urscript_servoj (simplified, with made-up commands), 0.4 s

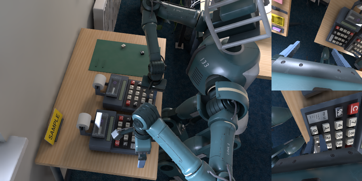R joints 96 12 -112 119 -95 69 20, 295 -3 836, 0 0 -100, 100 -6 0, 17. L joints 117 85 -90 116 -75 114 -138, 328 401 1066, 0 0 -100, 15 -99 0, 110. Torso joints 354. Base. Camera 353 848 1963, 2 -61 -79, -99 -11 7
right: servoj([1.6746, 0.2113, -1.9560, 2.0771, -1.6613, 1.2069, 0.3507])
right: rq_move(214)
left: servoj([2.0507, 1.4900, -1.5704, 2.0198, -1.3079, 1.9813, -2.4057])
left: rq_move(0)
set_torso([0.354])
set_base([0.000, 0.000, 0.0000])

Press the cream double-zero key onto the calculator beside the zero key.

right: servoj([1.6727, 0.2118, -1.9568, 2.0765, -1.6639, 1.2056, 0.3490])
right: rq_move(233)
left: servoj([2.0500, 1.4904, -1.5709, 2.0206, -1.3087, 1.9801, -2.4057])
